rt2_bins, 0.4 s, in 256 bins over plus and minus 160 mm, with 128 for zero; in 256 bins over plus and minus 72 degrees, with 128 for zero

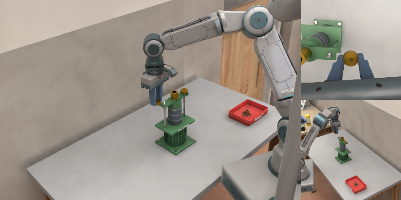R 415 369 1048, 0 1 -100, -53 85 1, 27. Camera -646 733 1719, 82 -26 -51, -34 -94 -6

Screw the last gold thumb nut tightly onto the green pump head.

0 146 100 126 128 128 128 255
